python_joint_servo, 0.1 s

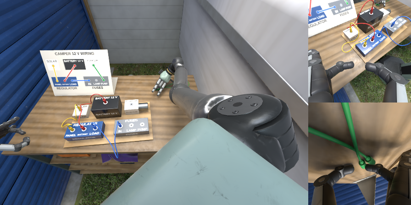R joints 46 20 70 39 -35 -98 -151, 607 -509 9, 29 54 -79, -65 72 25, 23, tips 0 -21 129, 23 101 131, 0 20 130, -23 102 129. L joints 83 55 -92 84 -49 31 137, 626 209 180, 15 -71 -69, -98 -19 -2, 24, tips 0 22 129, 23 -99 133, 0 -20 131, -23 -103 129. Torso joints 803. Base. Head -41 52. Camera 112 -50 682, 46 -41 -79, -66 -75 0
right.servo_j([0.805, 0.348, 1.221, 0.677, -0.603, -1.713, -2.638])
right.gripper.move(0.023)
right.move_thumb(0.000, -0.021, 0.129)
right.move_index(0.023, 0.101, 0.131)
right.move_middle(0.000, 0.020, 0.130)
right.move_ring(-0.023, 0.102, 0.129)
left.servo_j([1.454, 0.965, -1.612, 1.461, -0.848, 0.541, 2.399])
left.gripper.move(0.024)
left.move_thumb(0.000, 0.022, 0.129)
left.move_index(0.023, -0.099, 0.133)
left.move_middle(0.000, -0.020, 0.131)
left.move_ring(-0.023, -0.103, 0.129)
torso.move(0.803)
base.move(0.000, 0.000, 0.000)
head.move(-0.724, 0.908)

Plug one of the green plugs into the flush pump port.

right.servo_j([0.811, 0.378, 1.191, 0.613, -0.576, -1.670, -2.652])
right.gripper.move(0.024)
right.move_thumb(0.000, -0.022, 0.129)
right.move_index(0.023, 0.104, 0.128)
right.move_ring(-0.023, 0.102, 0.130)
left.servo_j([1.454, 0.961, -1.613, 1.456, -0.848, 0.542, 2.399])
left.move_thumb(0.000, 0.021, 0.129)
left.move_index(0.023, -0.103, 0.129)
